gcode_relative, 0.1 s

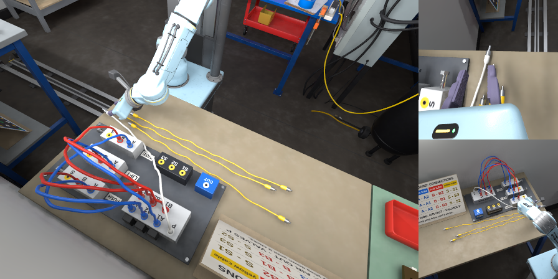R 464 16 64, 18 -77 -61, -98 -22 -1, 37. Camera 833 500 665, -54 -17 -82, -43 90 9

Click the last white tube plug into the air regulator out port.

G91 G1 X0.1 Y-1.5 Z-2.7 A-0.1 B0.1 C0.4 S37.2
